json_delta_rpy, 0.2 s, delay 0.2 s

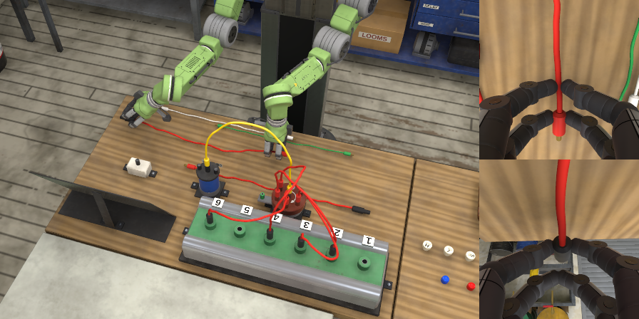R 467 -449 889, -1 -71 -71, 100 -1 0, 12, tips 18 -10 146, 18 17 146, -18 4 145, -18 -6 145. L 468 64 874, 0 1 -100, -100 -1 0, 2, tips 19 9 145, 18 -9 145, -18 -11 146, -18 13 146. Base. Camera 1538 307 2252, -58 -20 -79, -30 95 -2

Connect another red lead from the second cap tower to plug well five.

{"right": {"position": {"x": 10.7, "y": 17.2, "z": 36.8}, "rotation": {"roll": 2.5, "pitch": -1.3, "yaw": -1.6}, "grip": 0.00, "thumb": {"thumb_x": 0.5, "thumb_y": 1.8, "thumb_z": -0.6}, "index": {"index_x": 0.5, "index_y": -1.3, "index_z": -0.9}, "middle": {"middle_x": 0.0, "middle_y": -1.5, "middle_z": -1.4}, "ring": {"ring_x": 0.0, "ring_y": 1.6, "ring_z": -1.3}}, "left": {"position": {"x": 0.2, "y": 2.1, "z": 15.5}, "rotation": {"roll": -1.0, "pitch": -0.5, "yaw": 0.3}, "grip": 0.00, "index": {"index_x": 0.0, "index_y": -1.0, "index_z": 1.0}, "ring": {"ring_x": 0.0, "ring_y": 1.0, "ring_z": 0.1}}}
